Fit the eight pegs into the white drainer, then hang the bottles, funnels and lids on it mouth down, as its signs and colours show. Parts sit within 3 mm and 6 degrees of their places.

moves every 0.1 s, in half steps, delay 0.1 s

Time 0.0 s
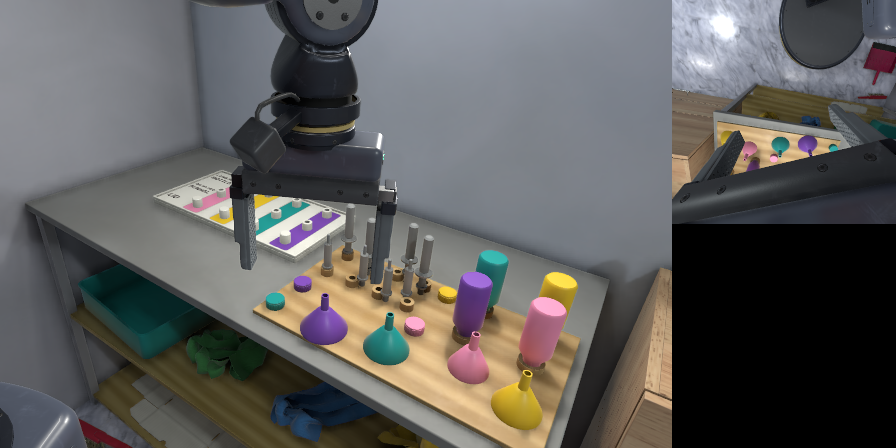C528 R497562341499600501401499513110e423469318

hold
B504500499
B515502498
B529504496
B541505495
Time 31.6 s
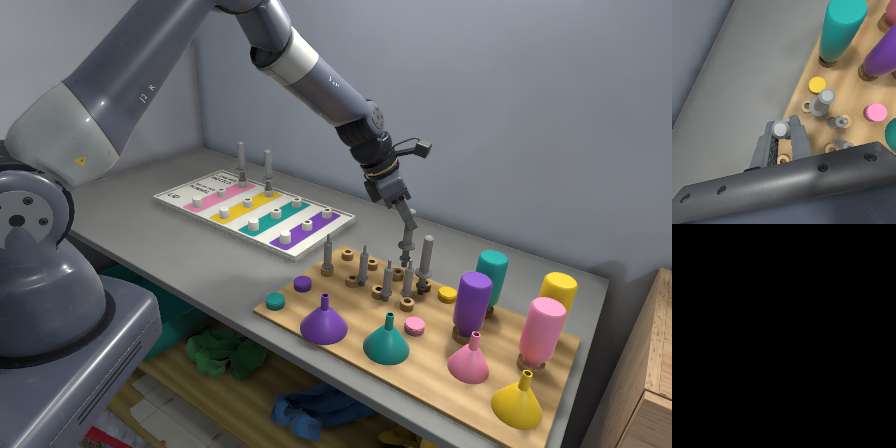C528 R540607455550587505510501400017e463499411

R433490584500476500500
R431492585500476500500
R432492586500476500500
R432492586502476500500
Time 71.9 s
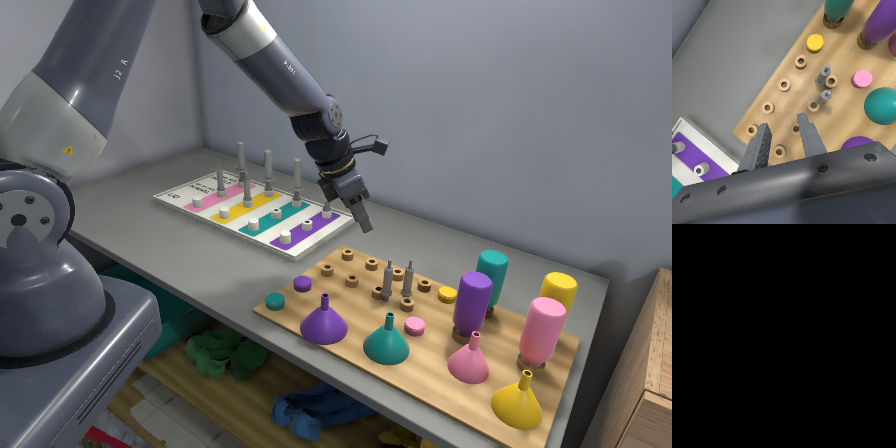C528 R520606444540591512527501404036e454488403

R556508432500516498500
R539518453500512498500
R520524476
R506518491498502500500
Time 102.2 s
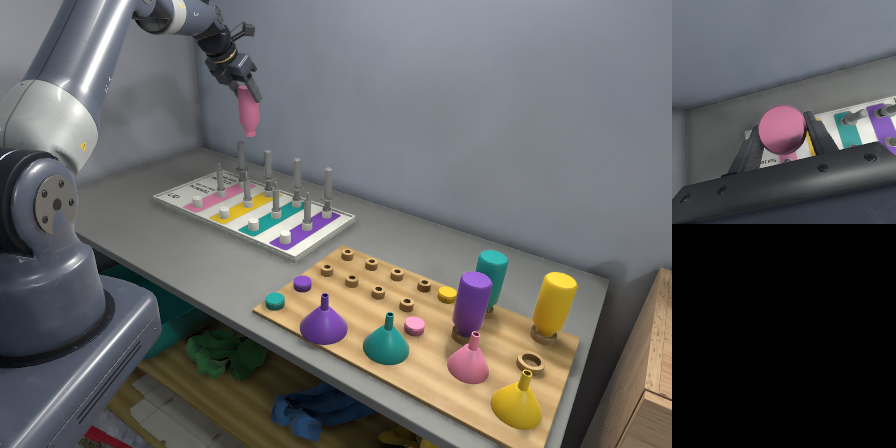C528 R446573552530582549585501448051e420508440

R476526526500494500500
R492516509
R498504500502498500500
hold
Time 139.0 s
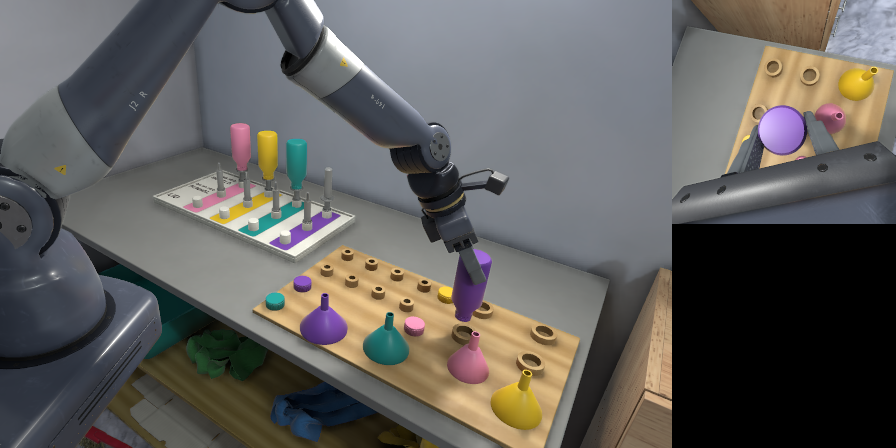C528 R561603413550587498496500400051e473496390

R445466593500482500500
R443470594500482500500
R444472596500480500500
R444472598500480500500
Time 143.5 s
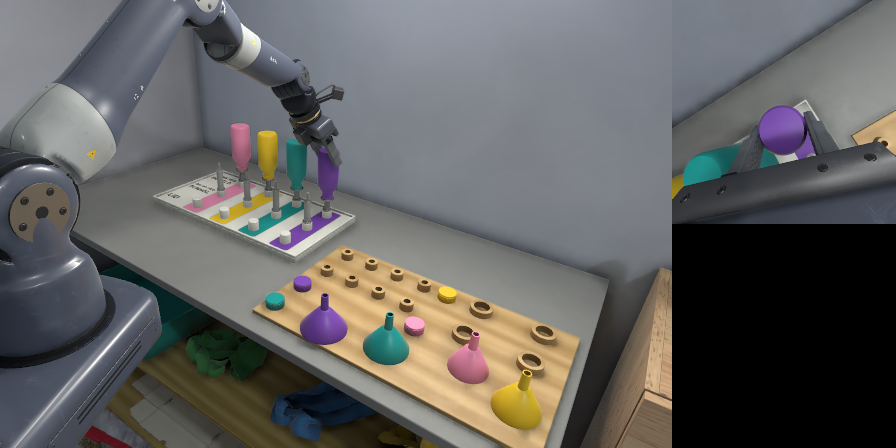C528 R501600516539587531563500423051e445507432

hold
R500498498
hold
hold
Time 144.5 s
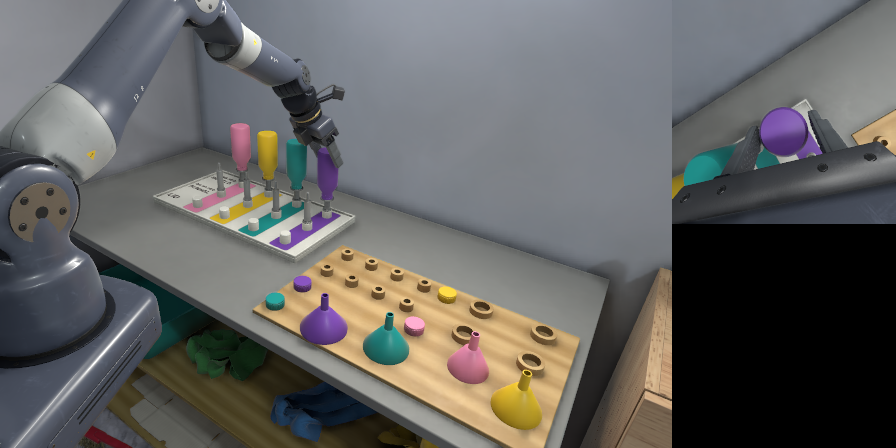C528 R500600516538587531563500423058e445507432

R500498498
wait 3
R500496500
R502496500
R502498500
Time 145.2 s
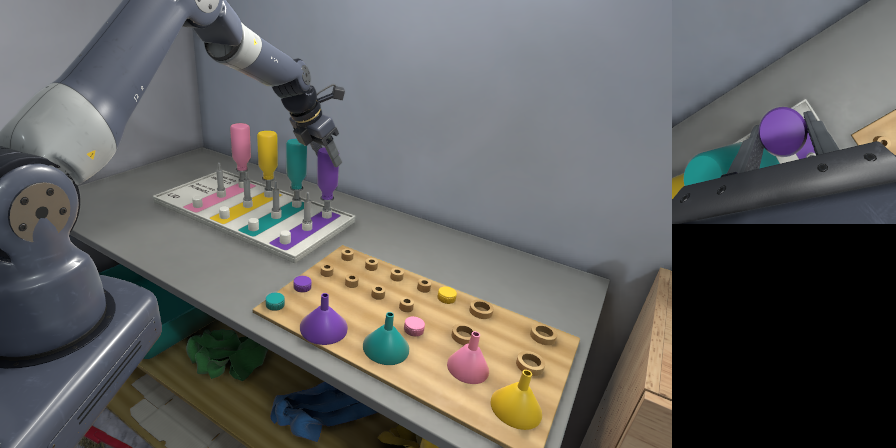C528 R501600516538587531563500423051e445507432

hold
R500500500
hold
hold
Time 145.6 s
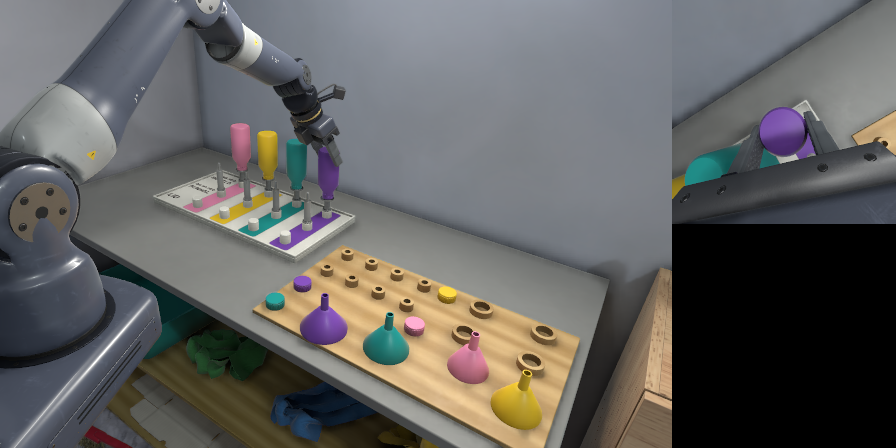C528 R501600517538587531563500423051e446508433

hold
R498498498502500498517
hold
hold
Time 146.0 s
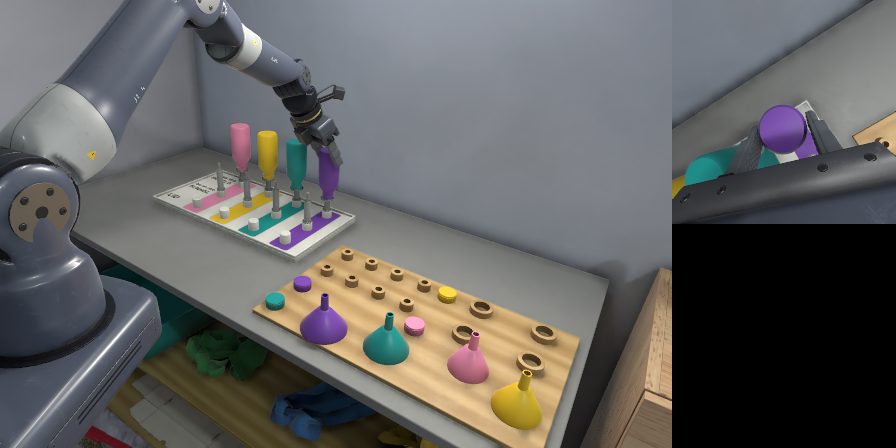C528 R501600517538587532563500423060e446508433

hold
hold
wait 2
R500472498
R501444496
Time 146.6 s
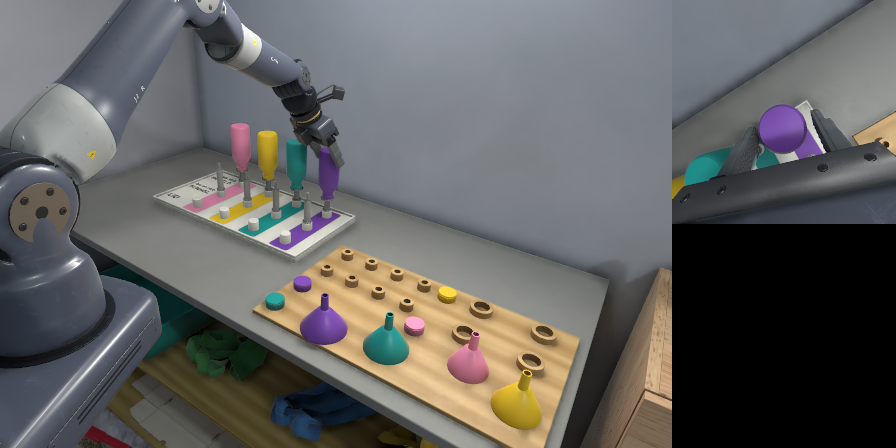C528 R501600517538587532563500423068e445507433

R504430491
R509436479500504502500
R519460457498508502500
R531488433498512502500
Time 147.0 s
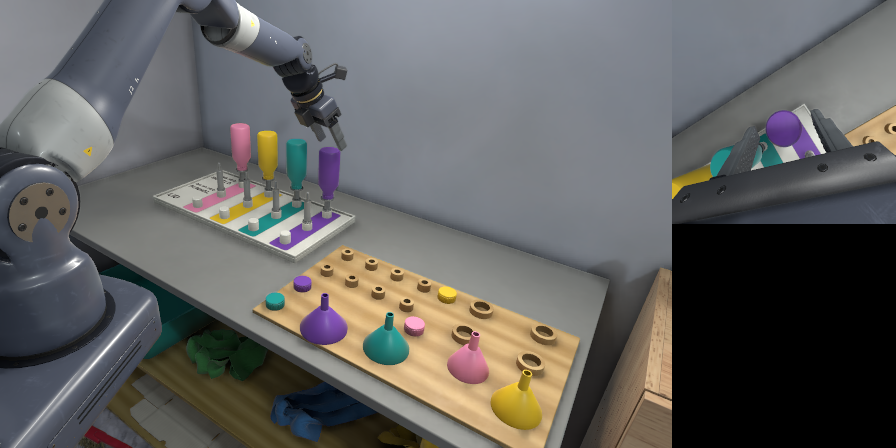C528 R502587515538587531563500422068e444501428

R541508415500516502500
R545516403499520504466
R544520401497520503500
R544520401497520503500
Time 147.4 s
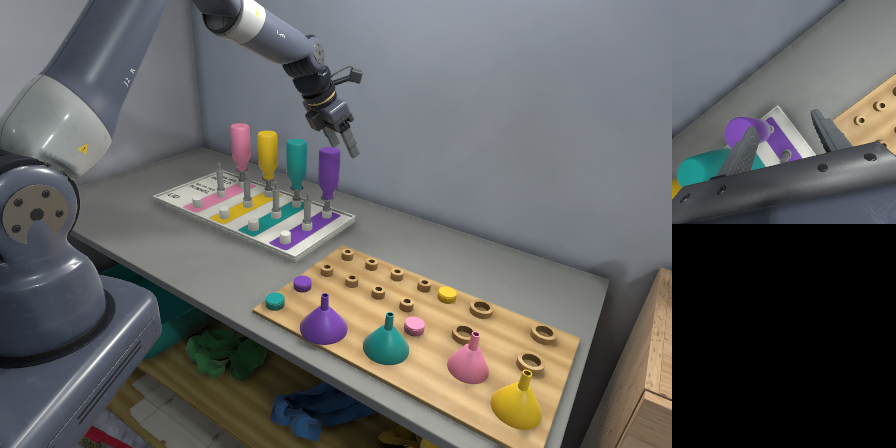C528 R511589495540588525551501414064e448494418

R544520401497520503500
R543520403498518502500
R546522401498518502500
R546522399499520504500
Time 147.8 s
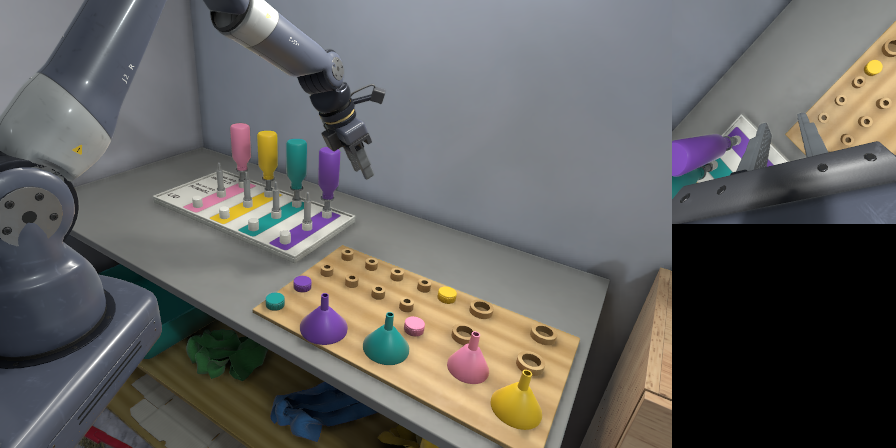C528 R520593476541589518540500408034e451492413

R543520403499520504500
R544520401497520503500
R544520401497520503500
R544522401499520504500
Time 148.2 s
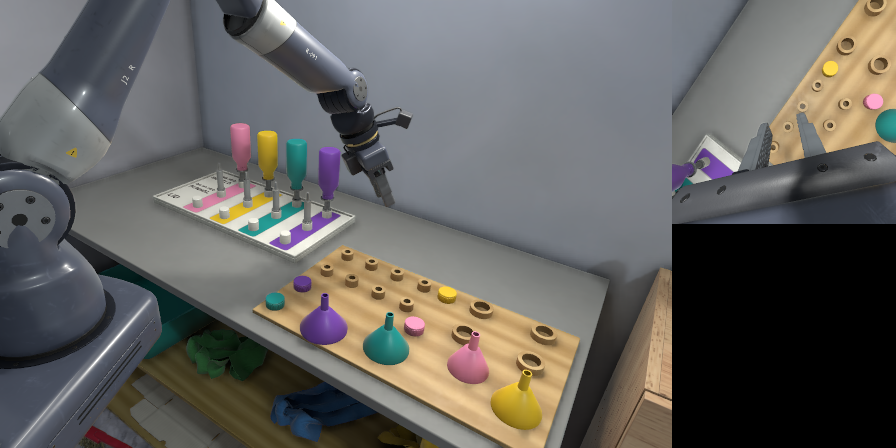C528 R530598455541591511526500403034e457491405

R543520403500518502500
R544520399500518502500
R544520401499520504500
R543520403499520504500
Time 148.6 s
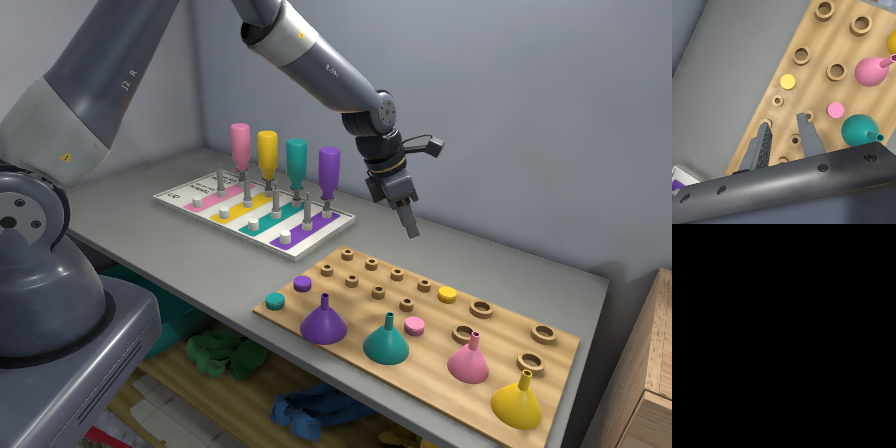C528 R540603433540592505512500401034e464492398

R543520403499520504500
R543520403499520504500
R543522403500520502500
R541522404500518502500
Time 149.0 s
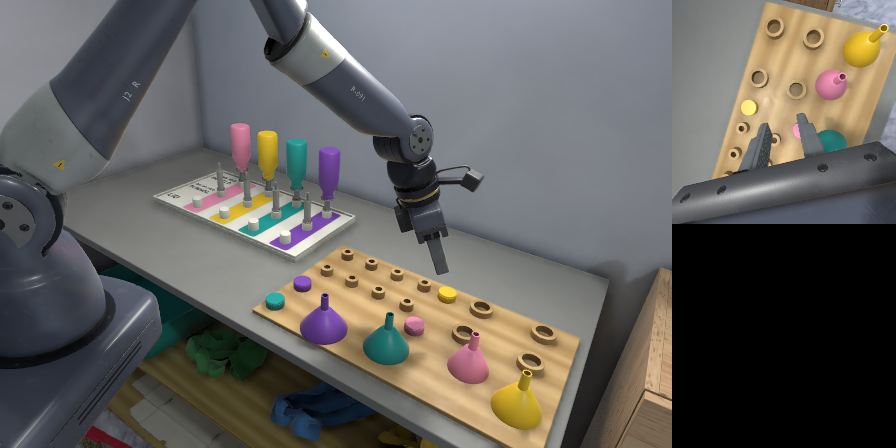C528 R551608409536593499495500400034e474496388

R541520406500518502500
R536520420500516502500
R524528444500512502500
R511532470
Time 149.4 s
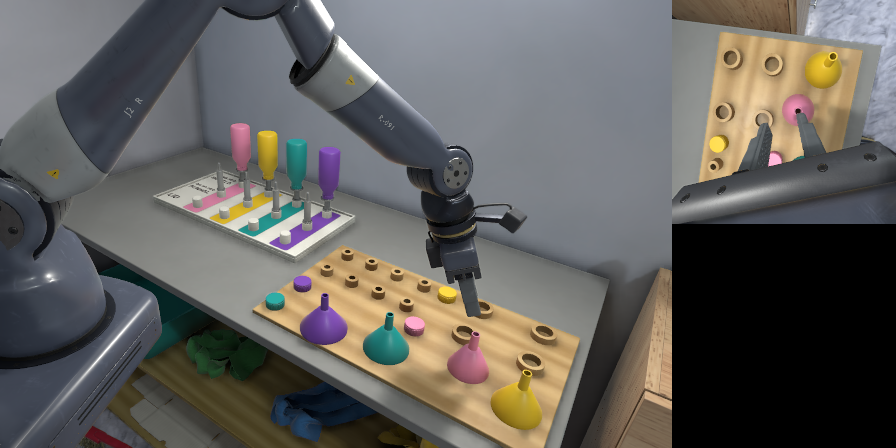C528 R559612392534594495483500401034e479500381

R503520488500502500500
hold
hold
hold
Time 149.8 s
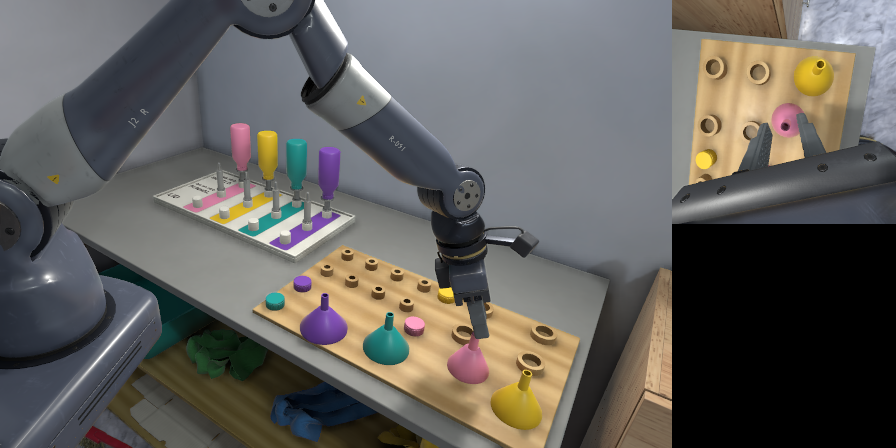C528 R561617388534594494481500402034e482503380

hold
hold
R497498503
hold
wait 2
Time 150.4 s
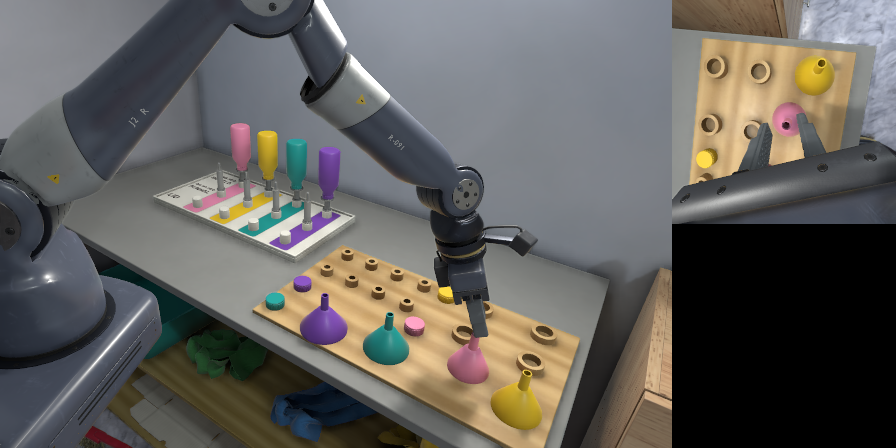C528 R561617389534594494481500402034e482503380

R498520500
R500540500
R500542500
R500530500
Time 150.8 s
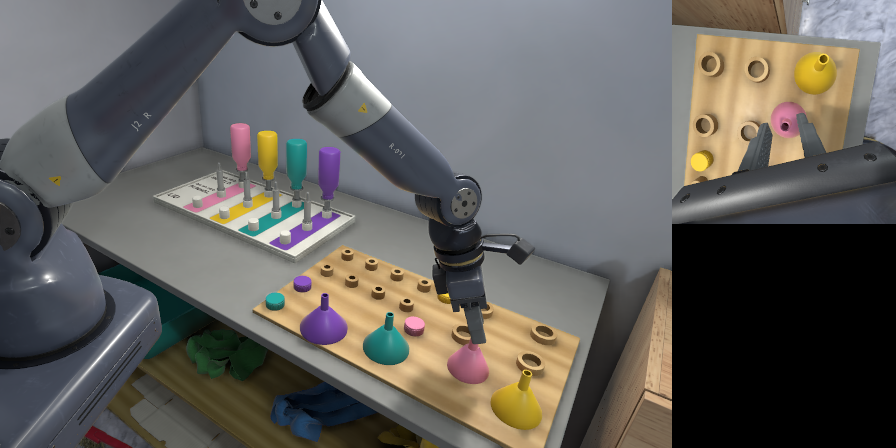C528 R561622389533594494481500402034e485507381

R498518500
hold
hold
R498498500500500500477
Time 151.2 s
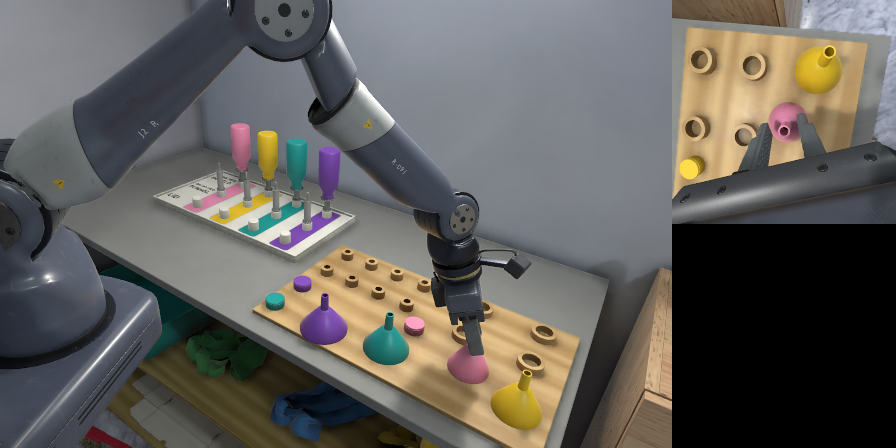C528 R561626389534594494481500402034e486508381

hold
R498498500
hold
hold
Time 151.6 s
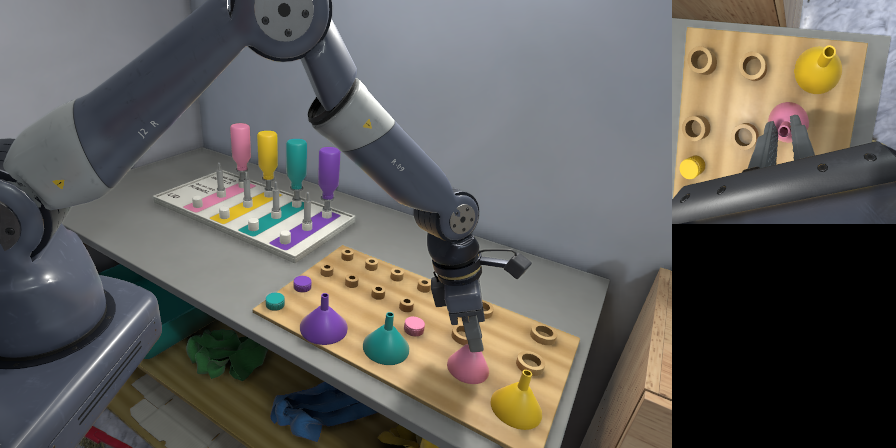C528 R561626389533594494481500402014e486508381

hold
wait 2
R498482502
R492464507
R477454524500494500500
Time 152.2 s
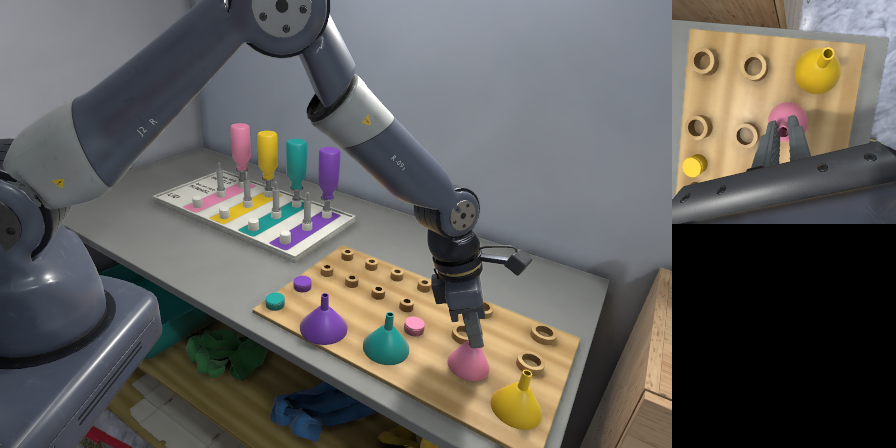C528 R561623389534594494481500402014e485507381

R460454545500488500500
R445462566498484500500
R434472578500480500500
R429482581500480500500
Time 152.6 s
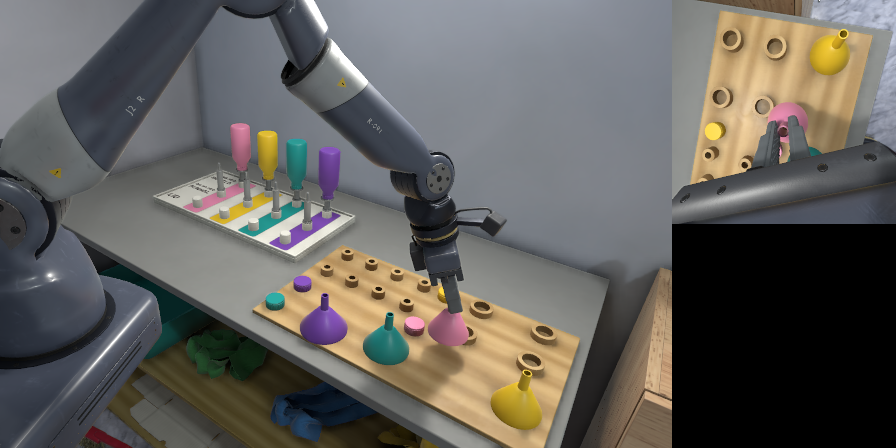C528 R551615400534594496490500400014e477499384

R427486582500480500500
R424486586500478500500
R427486584502478500500
R429488583502480500500
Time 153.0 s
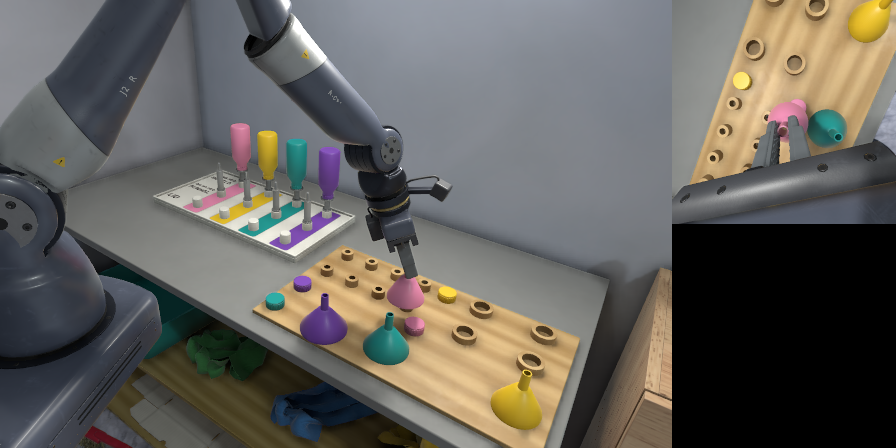C528 R535612418535594502506500400014e468492392

R427488584500480502500
R427486584500478502500
R427486584500478500500
R427488581502480500500
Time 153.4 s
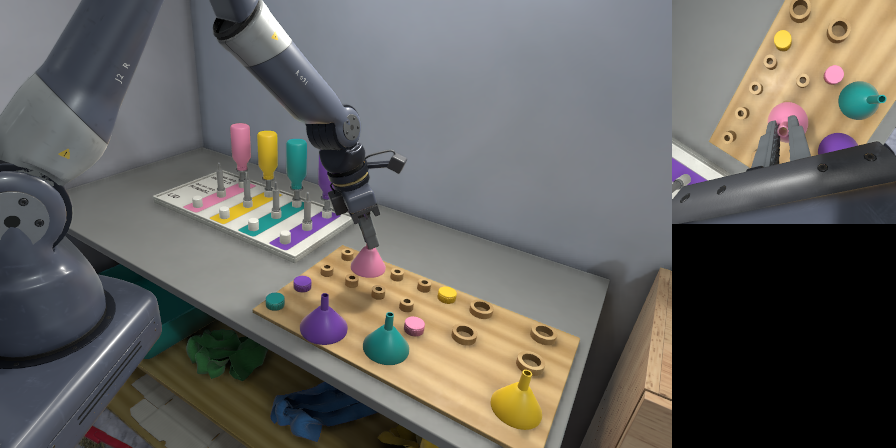C528 R519609437534594507522500402014e459489399

R425488584502480500500
R429486583500480500500
R429486583500478500500
R429486581502478502500
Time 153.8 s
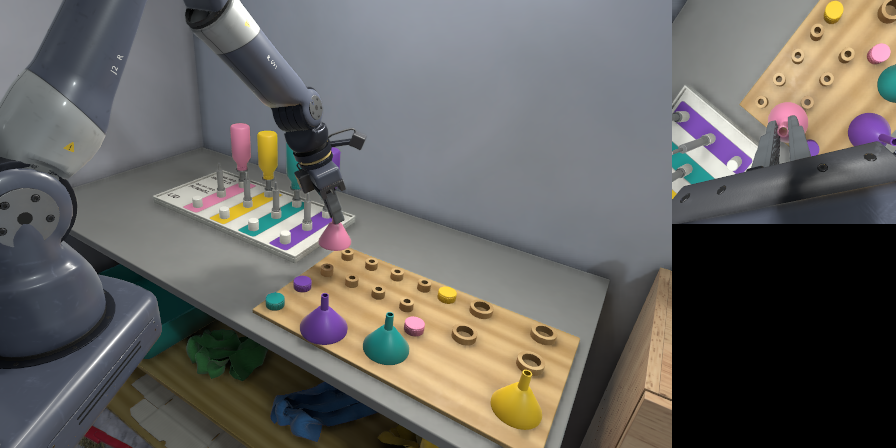C528 R503606455533594512537499407014e449487406

R427486582502480502500
R427486584500480500500
R427488581500478500500
R427488581502478500500
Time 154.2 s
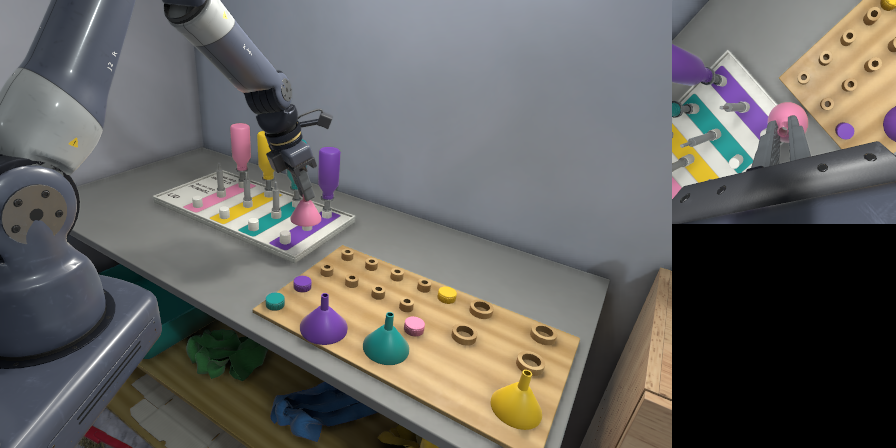C528 R487603473530594517551499414014e441487413

R427486582502480500500
R427486582500480500500
R425486582500478500500
R427488581500478502500
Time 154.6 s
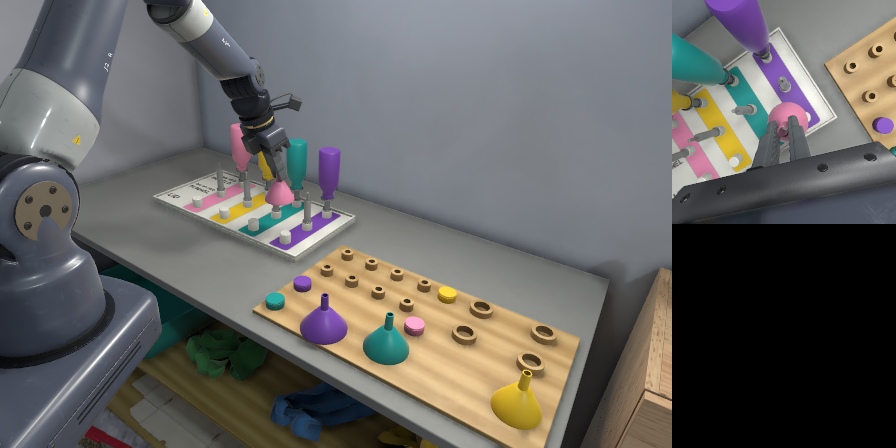C528 R471601492527594521564499423014e434489419

R429486583502480502500
R429486581502480500500
R427486581500478500500
R428486579500480500500
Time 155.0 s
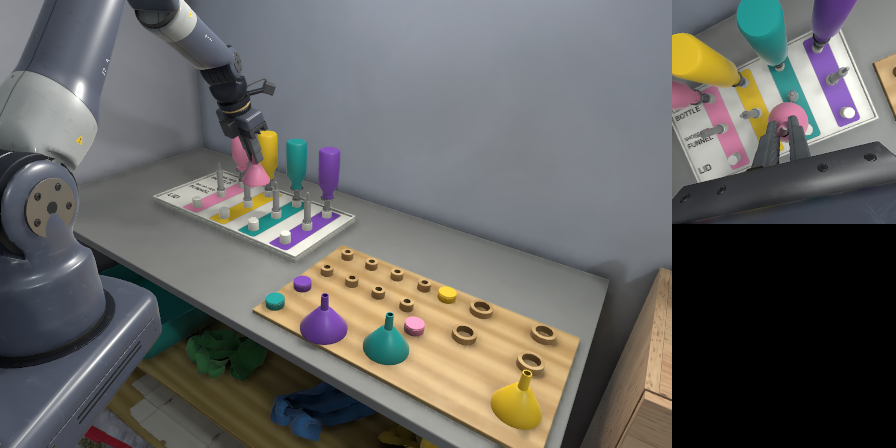C528 R455598510523594525576499434014e427493427

R427486581502480500500
R427486581502480500500
R427488581502480500500
R433490576500480500500
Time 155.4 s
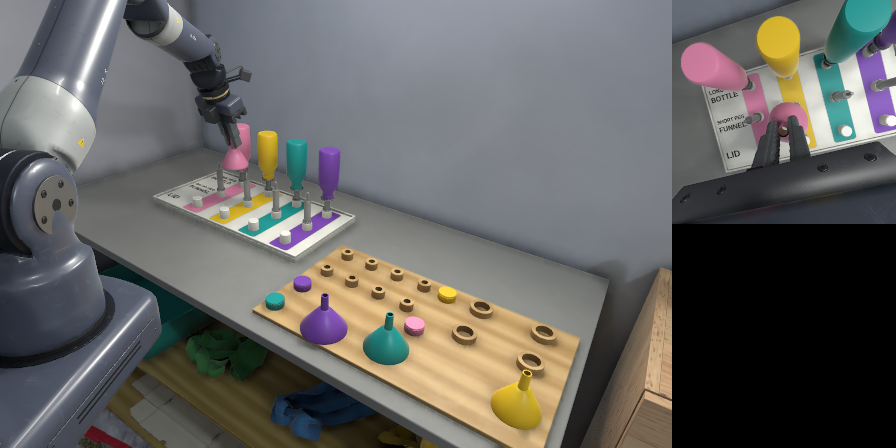C528 R439595528518594529585500447014e421501435

R441496565500482500500
R460510545502488500500
R478520524502494500500
R492514509
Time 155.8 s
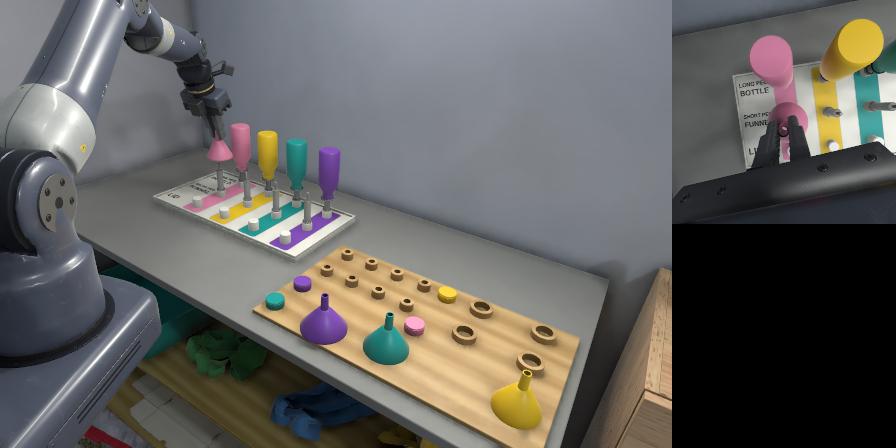C528 R428597541515594530590499457014e416511443

R500504500
hold
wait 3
R503496497
R505496495
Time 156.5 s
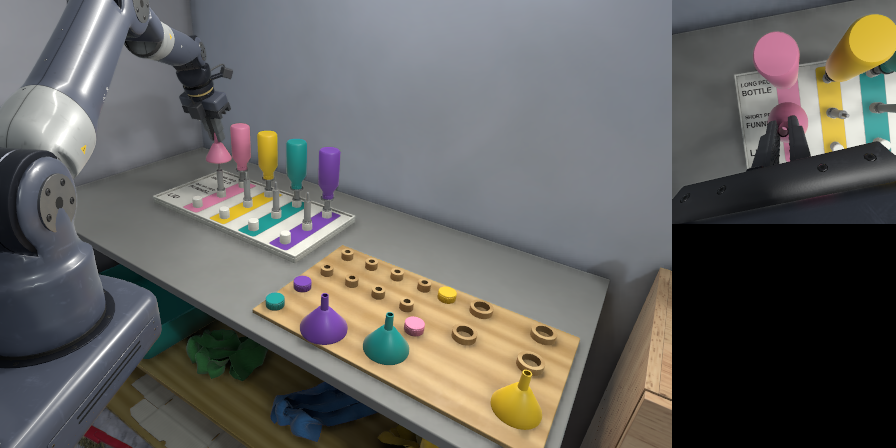C528 R427598541515594531590500457014e415513444

hold
hold
hold
R499510496500498502500
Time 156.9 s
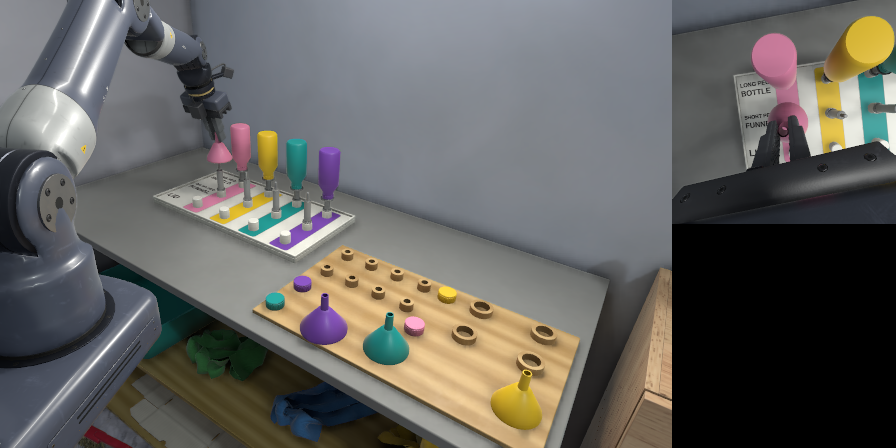C528 R428598541515594531590500457014e415513444

R497522495
R497540495
R498554498
R500558498
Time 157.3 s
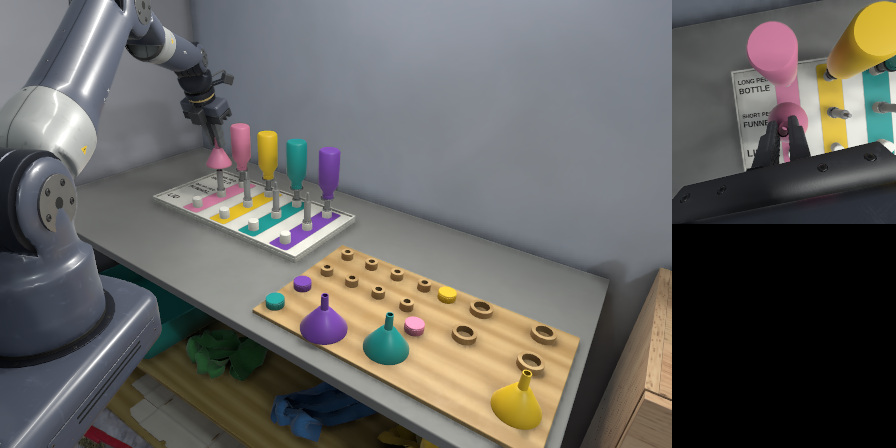C528 R427604541514594531591500458014e416516446

R500554498
R500540498
R500526498
hold
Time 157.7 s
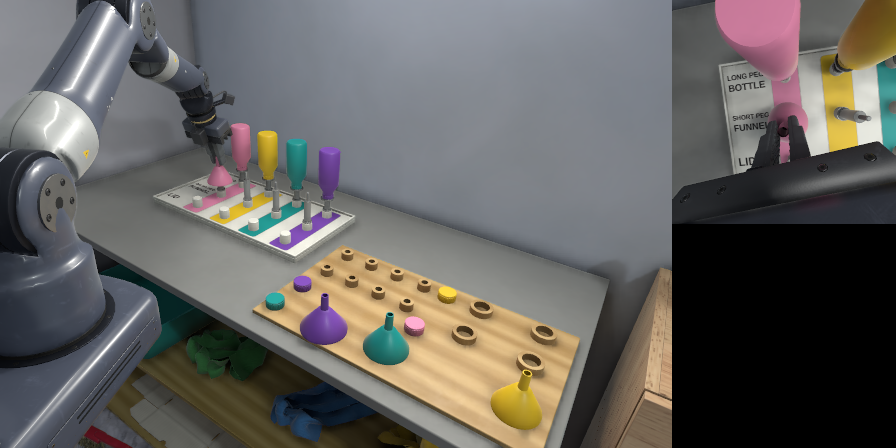C528 R427614541514594530591500458014e416520448

R501502496
hold
hold
R502500498
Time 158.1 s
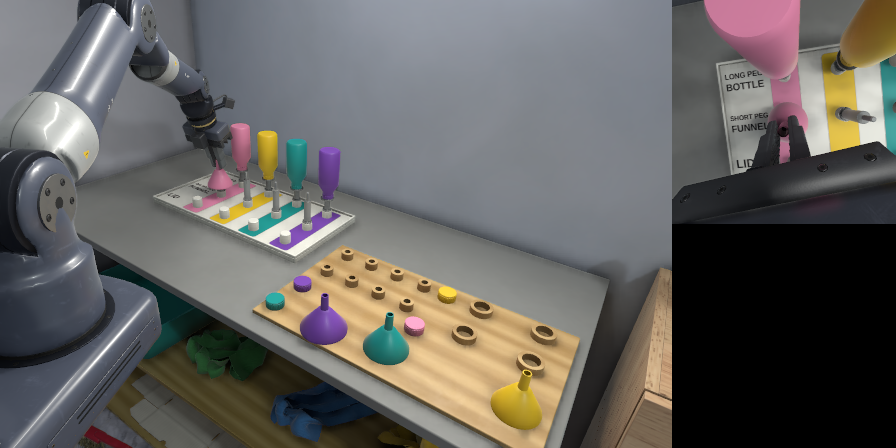C528 R427616541514594531591500458014e416521448

hold
R500500498500500502520
hold
hold
hold
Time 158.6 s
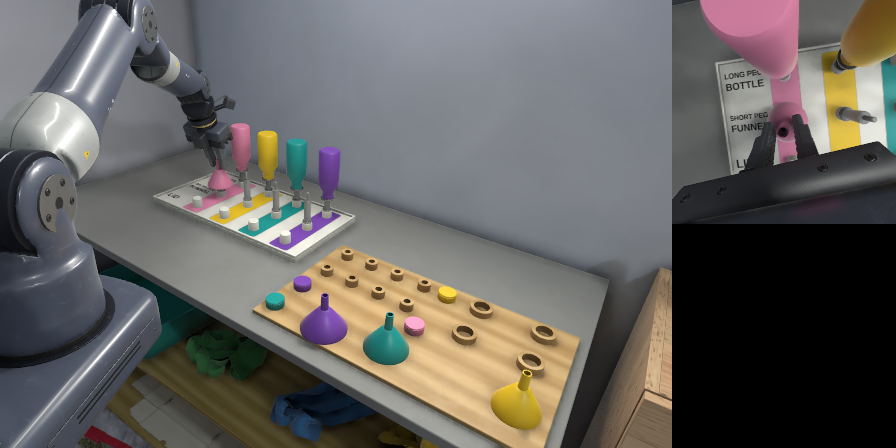C528 R427616541513594530591501458029e416521448

hold
hold
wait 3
R502470498
R503444497
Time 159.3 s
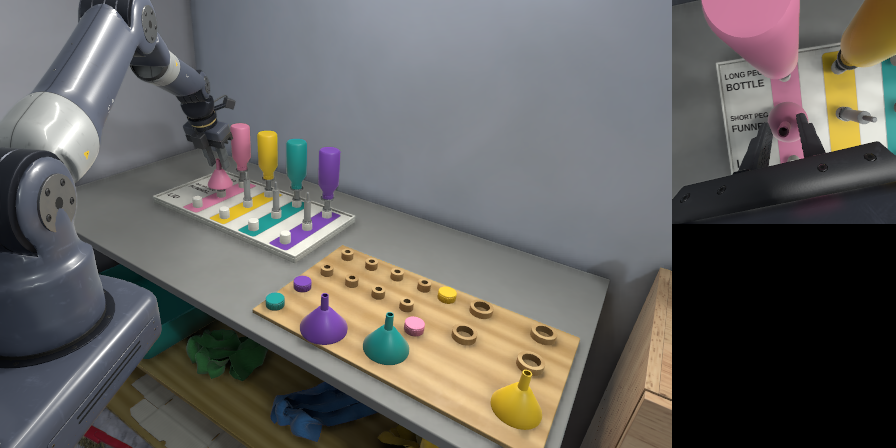C528 R427616540513594530591501458034e416521448

R511438486502504500500
R522450472500508500500
R543472452500512500500
R560492431500516500500
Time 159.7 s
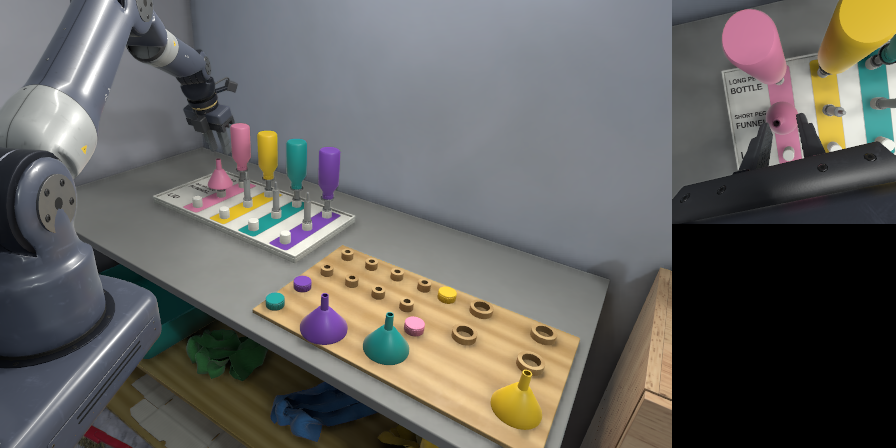C528 R431604537514594530589501454034e417513444

R571500417500520500500
R571502415500520500500
R574504412500520500500
R574504414500520498500
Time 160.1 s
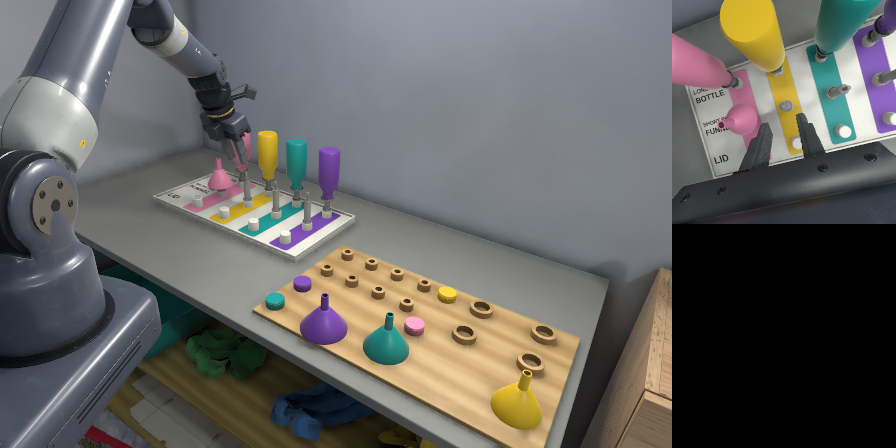C528 R446605519519594528581501442034e423502436

R576502412498522498500
R574502414498522500500
R574504414500522500500
R574504412500520500500
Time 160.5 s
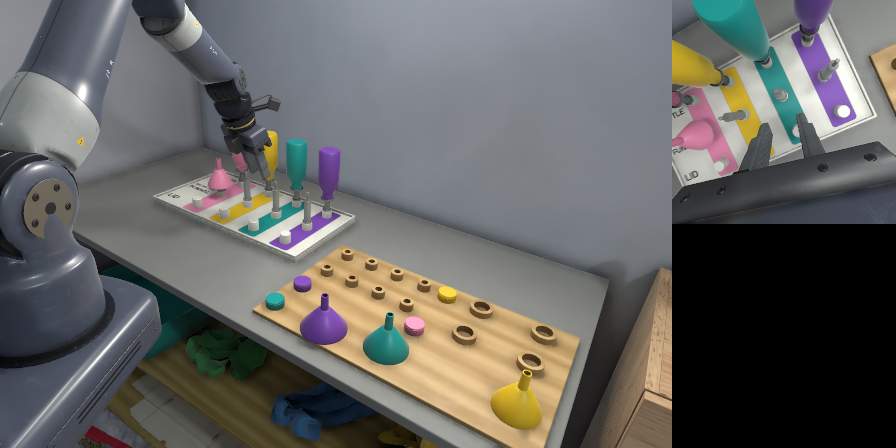C528 R462605501523594525571501429034e429494427

R574502412500520500500
R574502412498522500500
R572502413498522500500
R574504414500522500500
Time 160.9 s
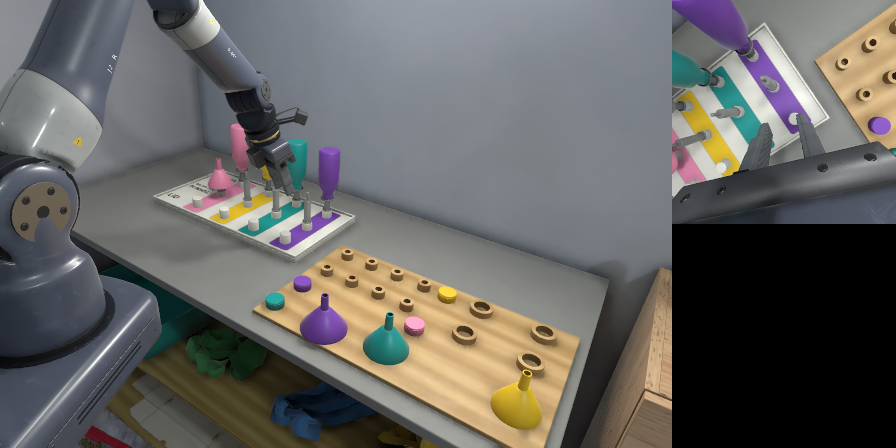C528 R478606482527594520559501419034e437490419

R574504414500520498500
R572504413498520498500
R572502411498522500500
R574502412500522500500
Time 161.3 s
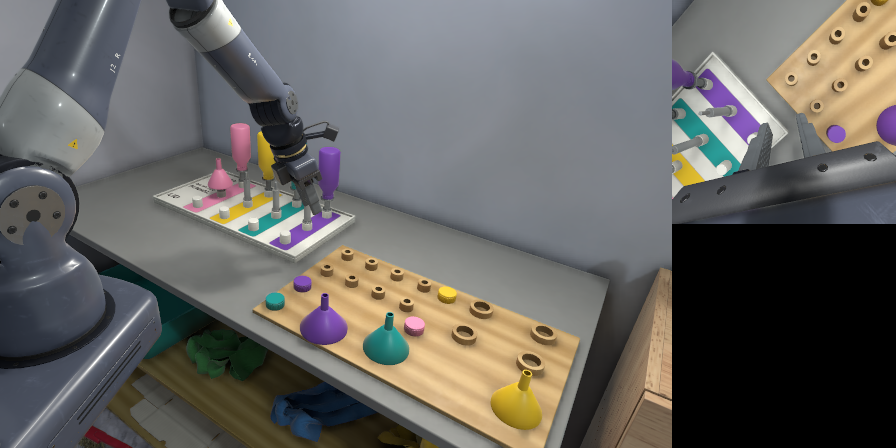C528 R497608460530594515543500410034e446487409

R571504415500520500500
R572504411498520500500
R572504413498520500500
R572504413500522498500
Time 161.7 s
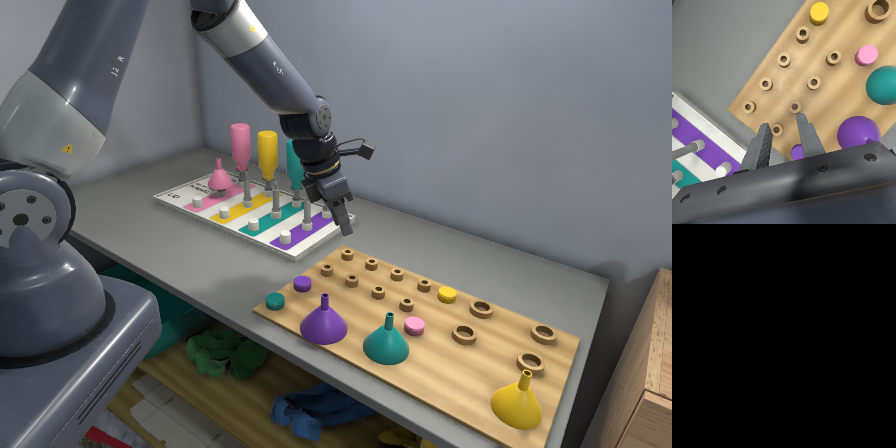C528 R510608444532594511531500405034e452487404

R572504413500522498500
R572502413498520500500
R572502413498522500500
R572502413500522498500
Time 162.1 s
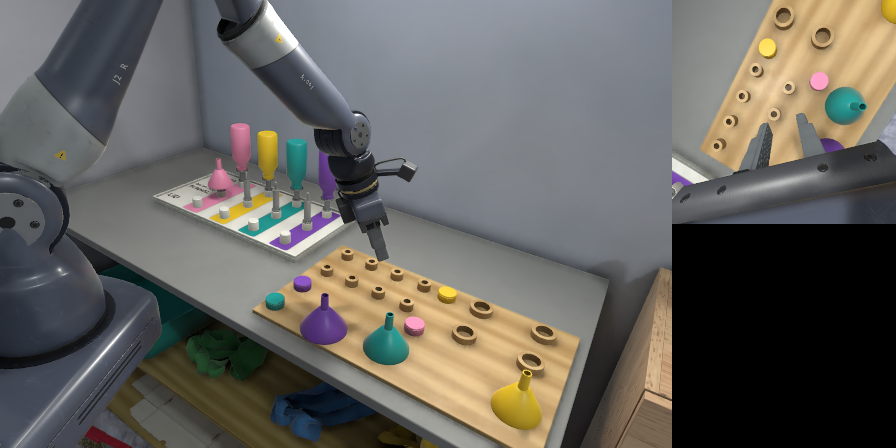C528 R527609425533594505515500401034e460488396

R570504413500520498500
R569504415498520500500
R571504415498522500500
R572502413498522500500
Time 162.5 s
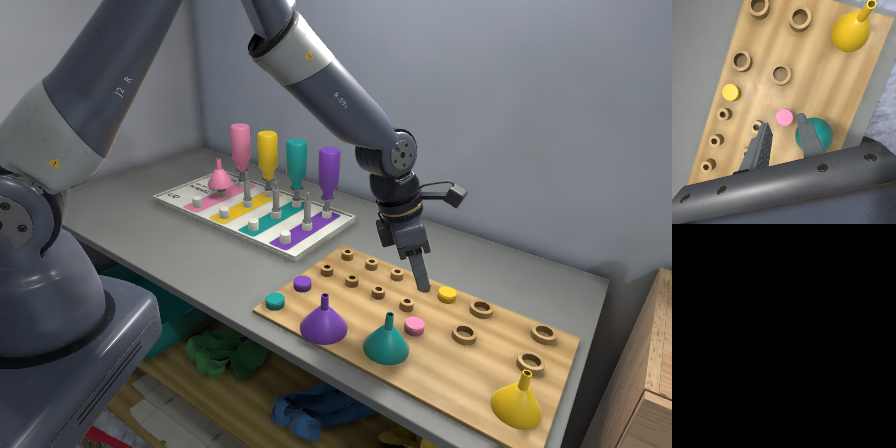C528 R542611406534594500499500400034e469492388

R570502411500522500500
R569504415500520498500
R571504415498520498500
R569504417498520500500
